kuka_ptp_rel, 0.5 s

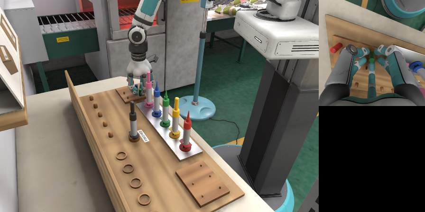R joints 4 53 103 0 24 -81, 564 -33 52, -1 0 -100, 22 98 0, 30, tips 0 -23 146, 22 -7 146, 14 19 147, -13 19 147, -22 -7 146. Torso joints 789. Base. Camera 554 879 588, -7 -82 -56, -100 8 1

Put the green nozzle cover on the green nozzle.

PTP_REL {A1 -0.03, A2 0.92, A3 -0.43, A4 0.00, A5 -0.49, A6 0.03}
GRIP(27.0)
SET_thumb({thumb_x 0.0, thumb_y 2.8, thumb_z 0.2})
SET_index({index_x -2.3, index_y 0.0, index_z 0.4})
SET_middle({middle_x -2.4, middle_y -2.7, middle_z -0.3})
SET_ring({ring_x 2.6, ring_y -3.1, ring_z -0.3})
SET_little({little_x 2.1, little_y 0.9, little_z -0.3})
